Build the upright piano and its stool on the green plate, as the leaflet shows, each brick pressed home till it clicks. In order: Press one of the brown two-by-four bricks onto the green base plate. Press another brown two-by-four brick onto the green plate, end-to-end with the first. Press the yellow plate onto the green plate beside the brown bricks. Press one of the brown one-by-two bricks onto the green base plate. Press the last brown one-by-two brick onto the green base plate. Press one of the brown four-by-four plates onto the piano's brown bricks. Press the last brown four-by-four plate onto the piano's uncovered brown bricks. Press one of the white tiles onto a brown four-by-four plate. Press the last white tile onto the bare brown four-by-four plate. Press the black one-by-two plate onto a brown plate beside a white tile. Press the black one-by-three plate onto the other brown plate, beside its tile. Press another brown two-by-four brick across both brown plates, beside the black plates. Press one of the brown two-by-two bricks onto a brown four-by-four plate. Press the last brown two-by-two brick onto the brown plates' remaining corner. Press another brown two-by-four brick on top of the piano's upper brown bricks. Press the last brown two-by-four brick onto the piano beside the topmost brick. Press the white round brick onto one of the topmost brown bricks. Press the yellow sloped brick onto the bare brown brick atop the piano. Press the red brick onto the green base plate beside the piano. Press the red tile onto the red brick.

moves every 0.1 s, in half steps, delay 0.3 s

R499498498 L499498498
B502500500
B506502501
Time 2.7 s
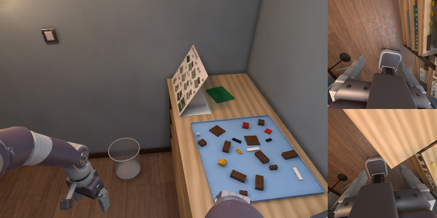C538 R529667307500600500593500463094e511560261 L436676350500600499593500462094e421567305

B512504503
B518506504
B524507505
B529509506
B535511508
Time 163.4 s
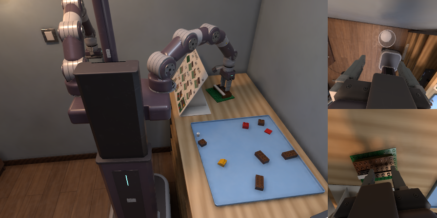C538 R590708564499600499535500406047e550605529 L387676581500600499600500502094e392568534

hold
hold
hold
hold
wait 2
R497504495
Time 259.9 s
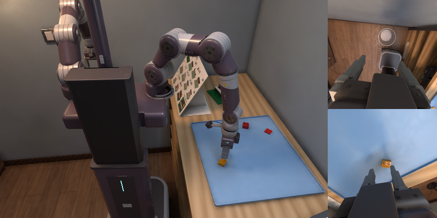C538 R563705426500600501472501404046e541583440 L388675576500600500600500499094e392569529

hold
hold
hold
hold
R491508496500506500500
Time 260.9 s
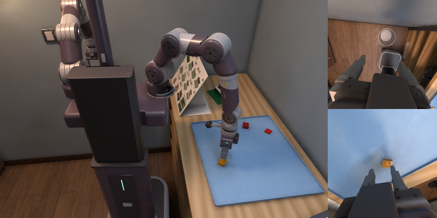C538 R562707427500600500467500406046e541585439 L389676577500600499600500499094e392569529

R490506498498520500500
R493506496500514500500
R495506497500510500500
R495504497
hold
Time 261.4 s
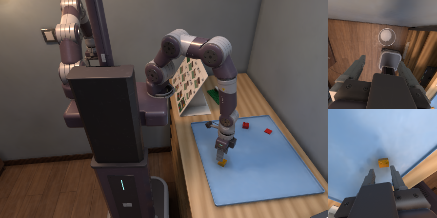C538 R559710426500600500444499417046e541587438 L389676577500600499600500499094e392569529

hold
hold
R498514500
R498530500
R498532500
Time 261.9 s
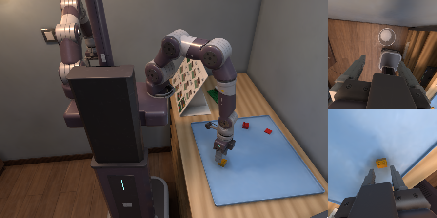C538 R558712425500600500440499420046e541588437 L389676577500600499600500499094e392569529

R500526500
R498514502
R498504502
hold
R498498500500500498460
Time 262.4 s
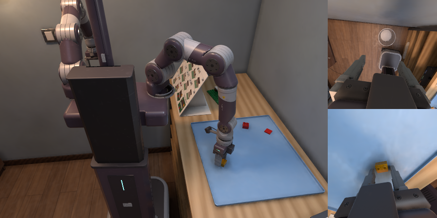C538 R558719425499600500440499420046e543594435 L389676577500600499600500499094e392569529

R498498500500500498460
R498498500500500500460
R500498500500500500490
R500498500500500500490
R498498500500500500490
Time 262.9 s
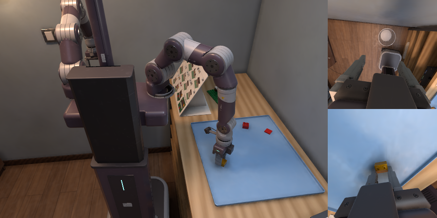C538 R558719425500600500440500420031e543594435 L389676577500600499600500499094e392569529

hold
hold
hold
hold
R506480512500496500500
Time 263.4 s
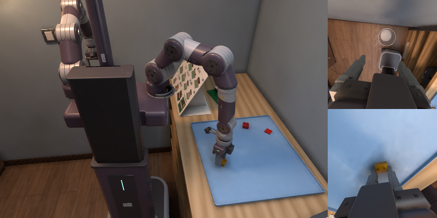C538 R558719425500600500440500420031e543594435 L389676577500600499600500499094e392569529

R513462525500488500500
R522458548500478500500
R532464567500470500500
R535472573502466500500
R533478571502466500500
R533480565502466500500
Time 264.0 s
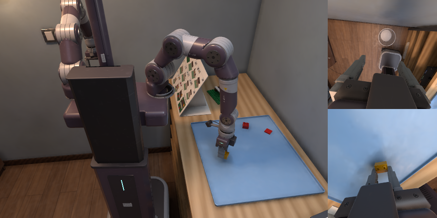C538 R562712433500600499450499413031e544588441 L389676577500600499600500499094e392569529

R531482562502464500500
R529486562502464498500
R530488560502466498500
R530488560502466500500
R531488562502464500500
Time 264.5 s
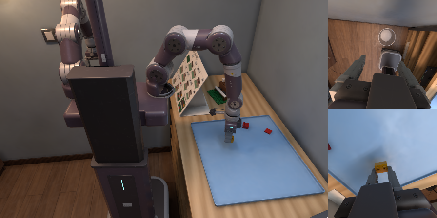C538 R571706451500600499481499402031e548583456 L389676577500600499600500499094e392569529

R532490567502464500500
R534492567500466498500
R533492565500470498500
R528496560502474500500
R524500548502480500500
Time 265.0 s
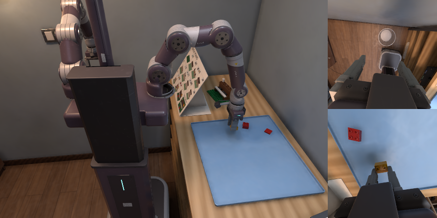C538 R580703469500600499514499401031e551583468 L389676578500600499600500499094e392569529

R519504535502486498500
R511508523502490498500
R504510511
R502506502
R498500500
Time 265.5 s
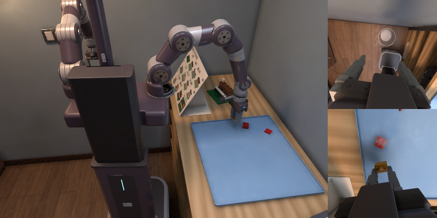C538 R587704482500600500533500406031e553585478 L389676578500600499600500499094e392569529

hold
hold
hold
B505500500
B511499499
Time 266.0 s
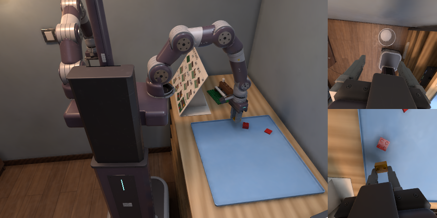C538 R587705484500600500534500406031e554587479 L389676578500600499600500499094e392569529

B511499499
hold
hold
hold
hold
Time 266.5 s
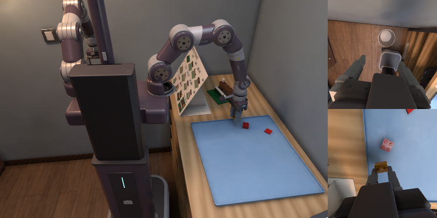C538 R588705487500600500534500406031e555587482 L390676582500600499600500499094e392569532

hold
hold
hold
hold
R498498498
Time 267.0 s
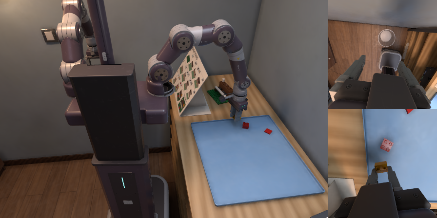C538 R588705486500600500534500406031e555587482 L389676581500600499600500499094e392569533

hold
R500492502500498500500
R499476512500492500500
R501464525500482500500
R505466542500472500500
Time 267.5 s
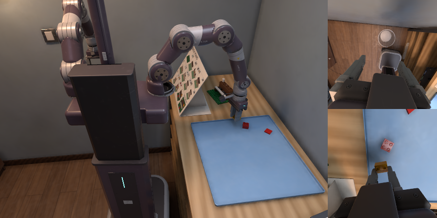C538 R588705487500600500534500406031e555587482 L390676581500600499600500499094e392569533

R506472555500466500500
R510478558502464500500
R508484555502464500500
R507486553502462500500
R507486549502462500500
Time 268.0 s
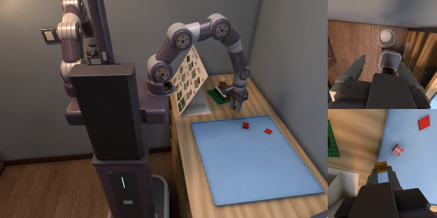C538 R589697498500600499555499416031e552582488 L389676581500600499600500499094e392569533

R504488546500462500500
R504490546500464498500
R506490544502464498500
R506490544502462500500
R504492544500462500500
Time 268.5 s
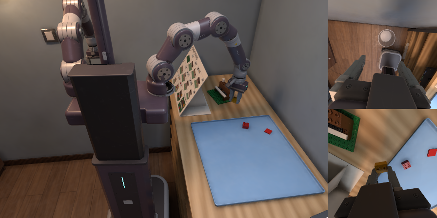C538 R591694512500600499581500441031e551583496 L390676581500600499600500499094e392569533

R506492544500464498500
R504492544502464500500
R504492546502462500500
R506492546502462498500
R507494551500464498500
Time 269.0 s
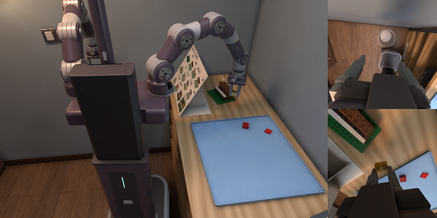C538 R593693525500600500596500473031e550584503 L389676581500600499600500499094e392569533

R508494555500464500500
R508496555502464500500
R507498553502468498500
R506500548502472498500
R505502540500478500500
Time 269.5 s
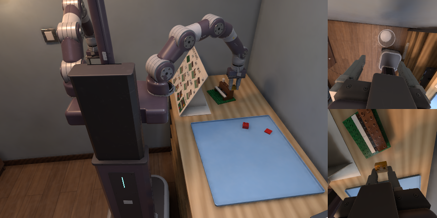C538 R596691539500600500600500508031e550589511 L389676581500600499600500499094e392569533

R504504528500484500500
R500510516502490498500
R500512508502494498500
R500510502
R498506500
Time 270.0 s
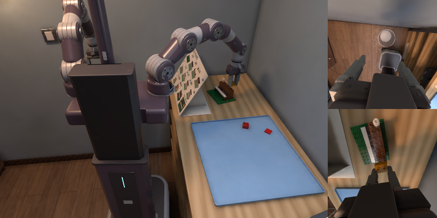C538 R597693550499600500595501530031e551595517 L390676581500600499600500499094e392569533

hold
hold
hold
hold
hold
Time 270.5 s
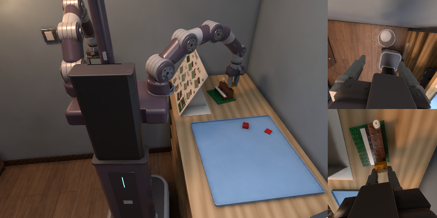C538 R597695551500600500595500531031e551598518 L389676581500600499600500499094e392569533

R498496498
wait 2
R497516495
R497532495
R498528498
R498514500
R497508497
R497508497
